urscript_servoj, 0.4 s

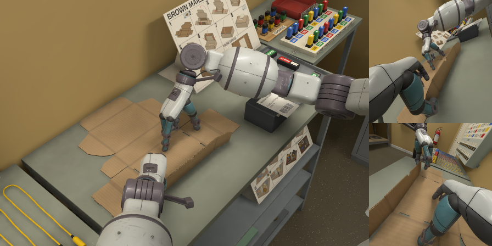R joints 73 20 -40 71 78 -87 -49, 771 -49 19, -19 3 -98, 12 99 0, 82, tips 22 -13 151, 22 124 154, 8 54 93. L joints 81 63 -79 114 61 -24 9, 673 158 50, 21 -23 -95, -64 70 -31, 38, tips 22 -18 143, 22 -98 145, 8 -54 93. Torso joints 467. Base. Camera 141 670 952, 48 -56 -68, -76 -65 0
servoj([1.2730, 0.3527, -0.6997, 1.2318, 1.3654, -1.5150, -0.8574]) # right
rq_move(80) # right
set_thumb([0.022, -0.013, 0.151]) # right
set_index([0.022, 0.124, 0.154]) # right
set_middle([0.008, 0.054, 0.093]) # right
servoj([1.4173, 1.0956, -1.3778, 1.9839, 1.0659, -0.4203, 0.1582]) # left
rq_move(174) # left
set_thumb([0.022, -0.018, 0.143]) # left
set_index([0.022, -0.098, 0.145]) # left
set_middle([0.008, -0.054, 0.093]) # left
set_torso([0.467])
set_base([0.000, 0.000, 0.0000])

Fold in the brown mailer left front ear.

servoj([1.2691, 0.3446, -0.7139, 1.1956, 1.3511, -1.5110, -0.8704]) # right
rq_move(113) # right
set_thumb([0.020, -0.008, 0.152]) # right
set_index([0.021, 0.112, 0.156]) # right
servoj([1.4859, 1.0732, -1.4618, 1.8994, 1.3296, -0.3723, -0.1262]) # left
set_index([0.022, -0.099, 0.145]) # left
set_torso([0.466])
set_base([0.000, 0.000, -0.0001])
